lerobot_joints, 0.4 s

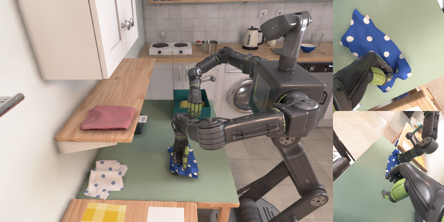R joints 86 72 -95 121 112 -56 -50, 351 -204 969, 0 0 -100, 1 100 0, 36, tips 15 22 124, 21 72 126, 4 72 125, -12 72 121, -27 74 109. L joints 85 16 -110 88 81 -83 -15, 429 124 870, 0 80 -61, 0 61 80, 0, tips 13 -42 124, 22 -52 126, 1 -51 126, -12 -47 121, -27 -49 109. Torso joints 459. Base. Camera 463 883 1625, 5 -86 -51, -100 -4 -3
{"right_j1.pos": 85.5, "right_j2.pos": 71.8, "right_j3.pos": -95.2, "right_j4.pos": 120.6, "right_j5.pos": 111.8, "right_j6.pos": -55.7, "right_j7.pos": -50.4, "right_grip.pos": 37, "right_thumb_x.pos": 15.1, "right_thumb_y.pos": 21.6, "right_thumb_z.pos": 124.4, "right_index_x.pos": 20.9, "right_index_y.pos": 72.2, "right_index_z.pos": 125.7, "right_middle_x.pos": 4.0, "right_middle_y.pos": 71.9, "right_middle_z.pos": 125.4, "right_ring_x.pos": -12.3, "right_ring_y.pos": 72.4, "right_ring_z.pos": 121.2, "right_little_x.pos": -27.2, "right_little_y.pos": 74.2, "right_little_z.pos": 109.1, "left_j1.pos": 85.0, "left_j2.pos": 16.1, "left_j3.pos": -110.3, "left_j4.pos": 88.3, "left_j5.pos": 81.2, "left_j6.pos": -83.4, "left_j7.pos": -14.9, "left_grip.pos": 0, "left_thumb_x.pos": 13.4, "left_thumb_y.pos": -41.7, "left_thumb_z.pos": 123.6, "left_index_x.pos": 22.1, "left_index_y.pos": -51.8, "left_index_z.pos": 126.1, "left_middle_x.pos": 1.1, "left_middle_y.pos": -51.3, "left_middle_z.pos": 126.0, "left_ring_x.pos": -12.5, "left_ring_y.pos": -47.1, "left_ring_z.pos": 121.3, "left_little_x.pos": -27.5, "left_little_y.pos": -48.8, "left_little_z.pos": 109.3, "t1.pos": 458.6, "forward.pos": 0.0, "left.pos": 0.0, "turn_left.pos": 0.0}

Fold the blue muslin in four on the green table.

{"right_j1.pos": 85.3, "right_j2.pos": 72.1, "right_j3.pos": -95.5, "right_j4.pos": 121.4, "right_j5.pos": 109.8, "right_j6.pos": -53.8, "right_j7.pos": -46.7, "right_grip.pos": 37, "right_thumb_x.pos": 15.1, "right_thumb_y.pos": 21.7, "right_thumb_z.pos": 124.4, "right_index_x.pos": 20.9, "right_index_y.pos": 71.7, "right_index_z.pos": 125.4, "right_middle_x.pos": 4.0, "right_middle_y.pos": 71.8, "right_middle_z.pos": 125.6, "right_ring_x.pos": -12.3, "right_ring_y.pos": 72.6, "right_ring_z.pos": 121.2, "right_little_x.pos": -27.1, "right_little_y.pos": 74.3, "right_little_z.pos": 109.1, "left_j1.pos": 84.8, "left_j2.pos": 17.6, "left_j3.pos": -109.6, "left_j4.pos": 89.4, "left_j5.pos": 81.1, "left_j6.pos": -82.0, "left_j7.pos": -15.3, "left_grip.pos": 0, "left_thumb_x.pos": 20.5, "left_thumb_y.pos": -77.3, "left_thumb_z.pos": 102.3, "left_index_x.pos": 17.9, "left_index_y.pos": -26.9, "left_index_z.pos": 113.9, "left_middle_x.pos": 4.7, "left_middle_y.pos": -39.6, "left_middle_z.pos": 119.4, "left_ring_x.pos": -12.4, "left_ring_y.pos": -47.0, "left_ring_z.pos": 122.1, "left_little_x.pos": -27.5, "left_little_y.pos": -48.7, "left_little_z.pos": 109.3, "t1.pos": 458.7, "forward.pos": -0.1, "left.pos": -0.1, "turn_left.pos": 0.0}
